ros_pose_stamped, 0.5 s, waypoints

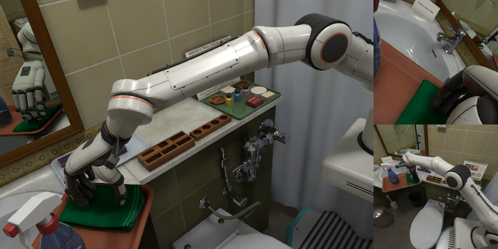R 510 709 51, -1 0 -100, 81 58 -1, 71, tips 21 21 176, 30 112 178, 6 113 178, -17 114 173, -39 116 155. Base. Camera -34 878 577, 63 -55 -55, -71 -69 -12
pose: {position: {x: 0.5099, y: 0.7092, z: 0.0507}, orientation: {x: -0.459, y: -0.889, z: 0.003, w: 0.002}}
gripper: {position: 0.0708}
thumb: {thumb_x: 0.0215, thumb_y: 0.0205, thumb_z: 0.1764}
index: {index_x: 0.0298, index_y: 0.1125, index_z: 0.1780}
middle: {middle_x: 0.0059, middle_y: 0.1127, middle_z: 0.1777}
ring: {ring_x: -0.0172, ring_y: 0.1136, ring_z: 0.1728}
little: {little_x: -0.0392, little_y: 0.1162, little_z: 0.1552}
base: {forward: 0.0000, left: 0.0000, turn_left: 0.000}

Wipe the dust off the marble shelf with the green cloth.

pose: {position: {x: 0.5106, y: 0.7100, z: 0.0391}, orientation: {x: -0.455, y: -0.891, z: 0.001, w: -0.002}}
gripper: {position: 0.0712}
thumb: {thumb_x: 0.0217, thumb_y: 0.0200, thumb_z: 0.1765}
index: {index_x: 0.0297, index_y: 0.1127, index_z: 0.1780}
middle: {middle_x: 0.0060, middle_y: 0.1126, middle_z: 0.1777}
ring: {ring_x: -0.0172, ring_y: 0.1134, ring_z: 0.1727}
little: {little_x: -0.0391, little_y: 0.1161, little_z: 0.1552}
base: {forward: -0.0002, left: 0.0000, turn_left: 0.000}
